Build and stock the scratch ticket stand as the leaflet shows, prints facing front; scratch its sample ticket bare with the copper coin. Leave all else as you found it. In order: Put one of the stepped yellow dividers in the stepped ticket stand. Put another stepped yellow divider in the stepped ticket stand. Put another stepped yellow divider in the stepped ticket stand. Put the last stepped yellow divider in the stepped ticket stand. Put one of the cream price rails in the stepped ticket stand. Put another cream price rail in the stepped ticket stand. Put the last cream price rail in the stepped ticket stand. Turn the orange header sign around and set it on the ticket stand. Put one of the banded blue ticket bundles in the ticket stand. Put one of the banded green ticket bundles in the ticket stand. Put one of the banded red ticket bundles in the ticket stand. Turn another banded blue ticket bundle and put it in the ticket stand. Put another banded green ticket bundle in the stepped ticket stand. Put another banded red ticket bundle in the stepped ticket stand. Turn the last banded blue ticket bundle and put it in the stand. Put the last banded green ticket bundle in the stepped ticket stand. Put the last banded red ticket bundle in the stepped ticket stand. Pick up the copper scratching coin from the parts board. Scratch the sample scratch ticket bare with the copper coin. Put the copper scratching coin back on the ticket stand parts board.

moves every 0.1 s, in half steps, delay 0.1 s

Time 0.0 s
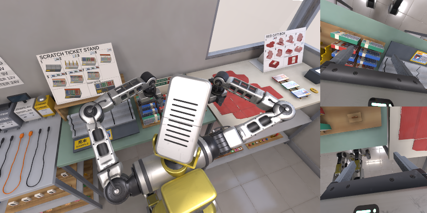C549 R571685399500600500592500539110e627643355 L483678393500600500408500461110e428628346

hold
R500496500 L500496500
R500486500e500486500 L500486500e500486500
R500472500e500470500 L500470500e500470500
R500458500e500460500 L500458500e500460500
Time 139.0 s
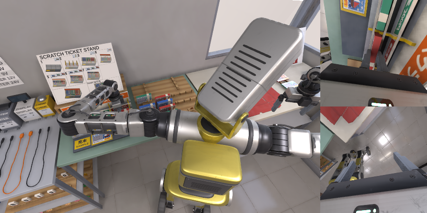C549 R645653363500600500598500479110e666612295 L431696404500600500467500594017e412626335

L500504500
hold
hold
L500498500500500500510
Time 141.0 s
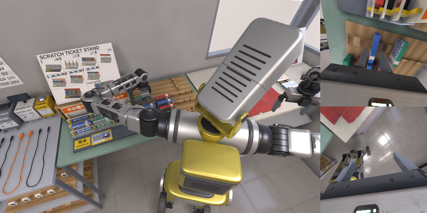C549 R645653363500600500598500479110e666612295 L472693421500600499470500595032e420633369

hold
hold
hold
L498522499500500500496
L498542499
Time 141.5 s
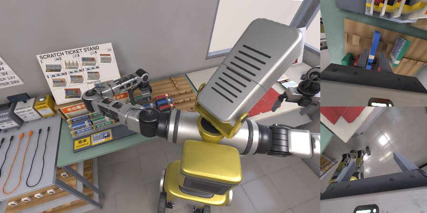C549 R645653363500600500598500479110e666612295 L472693421500600500469500595032e421633370

L500546500500502500500
L501536503
L500520500
hold
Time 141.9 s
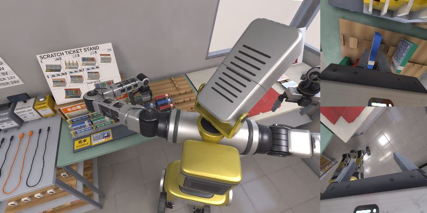C549 R645653363500600500598500479110e666612295 L472703422500600500470500595028e422635371

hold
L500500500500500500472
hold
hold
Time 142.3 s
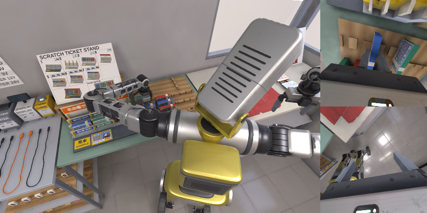C549 R645653363500600500598500479110e666612295 L472703421500600500470500595017e422635371

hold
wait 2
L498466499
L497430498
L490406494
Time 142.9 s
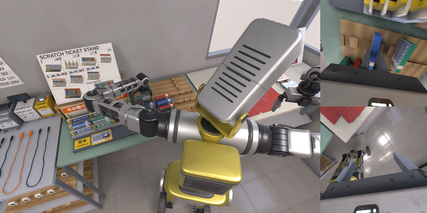C549 R645653363500600500598500479110e666612295 L471698421500600500470500595018e421634371

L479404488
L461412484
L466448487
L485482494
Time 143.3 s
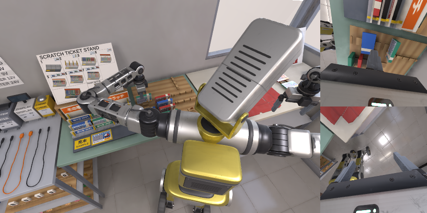C549 R645653363500600500598500479110e666612295 L466679419500600500470500595000e419630365

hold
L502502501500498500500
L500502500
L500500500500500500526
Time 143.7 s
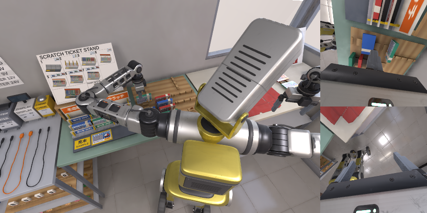C549 R645653363500600500598500479110e666612295 L465678419500600500470500595000e418630364

L508516498500500500500
L519540495500498500540
L527562493500496500536
L534574492500494500533
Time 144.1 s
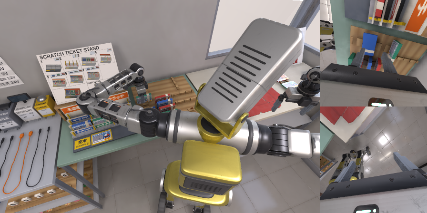C549 R645653363500600500598500479110e666612295 L467684418500600500469500595061e418630364

L534570489500494500500
L528558491500496500500
L517536494
L507514499
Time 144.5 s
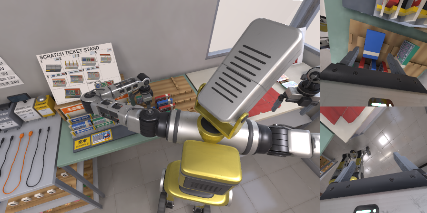C549 R645653363500600500598500479110e666612295 L474698416500600500465500594082e420634368

L502502501
hold
hold
L500530500500498500500
L501560503
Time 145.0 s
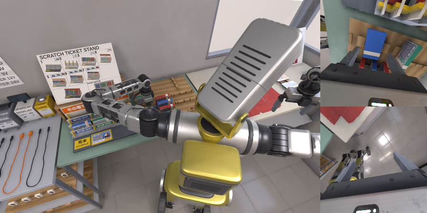C549 R645653363500600500598500479110e666612295 L475699416500600500465500594082e421635369

L499564502
L500550500
L501536498503500499500
L500526500
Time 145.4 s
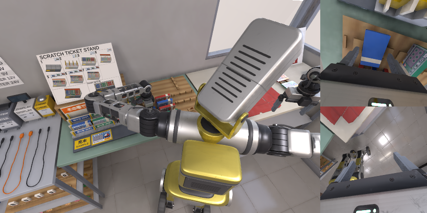C549 R645653363500600500598500479110e666612295 L475711416500600500465500593082e422637371

hold
L500504500
hold
hold
hold
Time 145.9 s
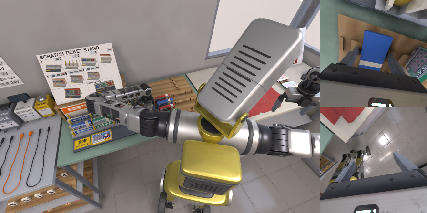C549 R645653363500600500598500479110e666612295 L475714416500600501464499593082e422638371

hold
L500500500500500500460
L500500500500500500460
L500500500500500500460
L500500500500500500490
L500500500500500500490
L500500500500500500490
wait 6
R481504510505502512496 L500466500
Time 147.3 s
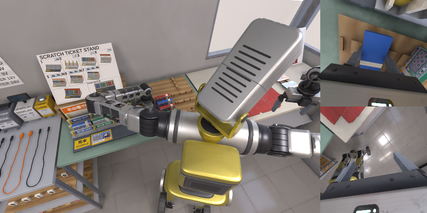C549 R645653363500600500598500479110e666612295 L475714416500600501464499593063e422638371

R462508522509504521490 L502430501
R450510527512506528500 L513410501500504500500
R443510532513506533495 L530412501498510499500
R442510534514506536500 L557428500499518502500e519490539
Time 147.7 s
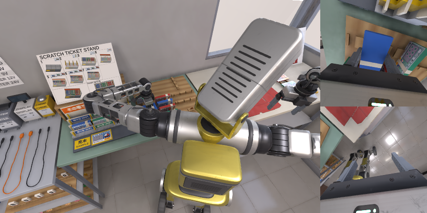C549 R636655368484598507596518477095e668618297 L477699416501600501466499594063e421635371

R443510535514508536494 L583448499499526502500e538494563
R443508535515508534500 L595458499500532500500e551496573
R442508534515508534495e499498495 L597460500500532500500
R442508534515508534500e499494495 L597460500500532500500
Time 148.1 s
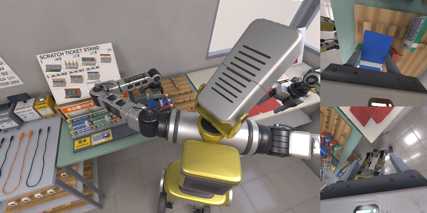C549 R625656374463591517588541475089e668620297 L492689416500600501483500599063e428634381

R443506535515506534494 L599462499500532500500
R444506533515506534500 L598462498498532499500
R444506533515508534495 L597460500499530497500
R443506532514508536500 L597460500501530498500
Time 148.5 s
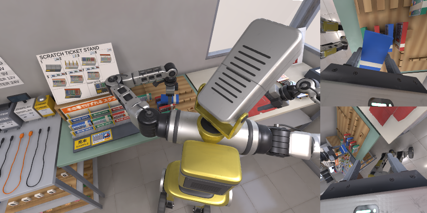C549 R613658381442576529573564477078e668621297 L513681416500600500507500600063e444632396

R444504533514506536494 L597460500500532500500
R446504534515506534500 L598460501500532500500
R444506533515508534495 L597460500501532498500
R445504531515508534500 L598460498501532498500
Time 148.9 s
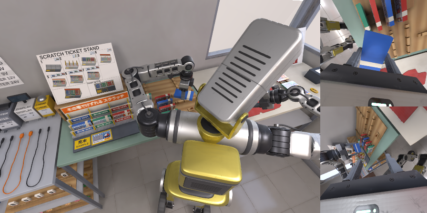C549 R601659388427556539553583481067e669626301 L534672416500600500530500595063e463629406

R448504530515508534495 L593462498500530500500
R448504530515508534500 L579468499500524500500
R447504532515506534494 L560476500501520498500
R447502532515506534500 L532486500
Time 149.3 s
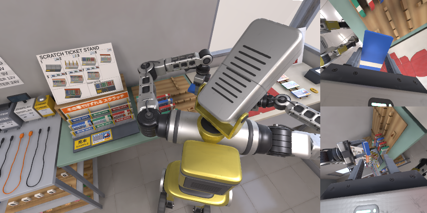C549 R588660396418527549526596490051e669642308 L555663415500600499552501585063e486623410

R451504530513508533497e473606524
R460502526512506528500e464606514
R468502521509506521500e464588511 L499500502500500500500
R468500521506502510500e472558521 L500500500
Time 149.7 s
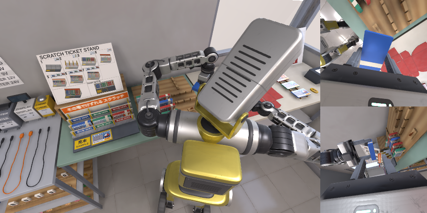C549 R579661402416506554505600498048e664659312 L558662415501600500555500584063e487623410

R467500522502500504500e482532536
R464500523e491512543
R463500525e497502546
R466500524e496496548
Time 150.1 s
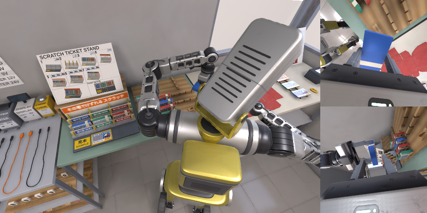C549 R571661406416500555500600500048e660667318 L558662415500600500555500584063e487623410

R468500521e496494544
R480500511e497496526
Re500498509
hold
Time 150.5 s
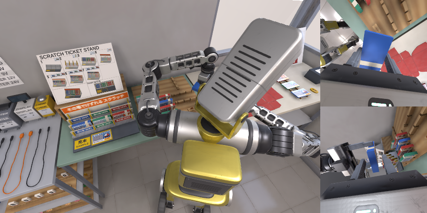C549 R565661411416500555500600500048e659667327 L558662415500600500555500584063e487623410

R503500499500500500460
R500500500500500500460
R500500500500500500460
R500500500500500500483
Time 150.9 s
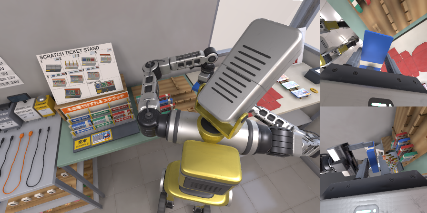C549 R565661411417500555500600500018e659667327 L558662415500600500555500584063e487623410

hold
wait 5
L500500500500500500515
hold
hold
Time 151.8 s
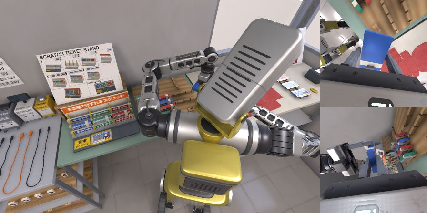C549 R565661411416500555500600500017e659667327 L558662415501600500555500584079e487623410

hold
L500484500e499474497
L500454500e501450494
R500498500481500512500 L498434499e502448492
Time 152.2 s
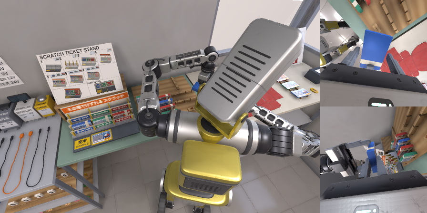C549 R565661411416500555500600500017e659667327 L558658416500600500555500584078e487618409

R500500500445500536500 L499434497e504444489
R500500500422500552500 L500452500e500452488
R500498500414502557500 Le501474494
R500498500413500556500 L500496500
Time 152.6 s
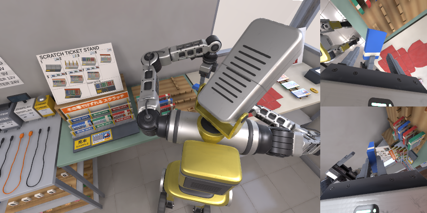C549 R565661411417500555468582452017e661662329 L558648415500600500555500584078e488609407

R500500500413500559500 L500500500
R500500500413500559500
R500500500414500557500
R500500500434500543500
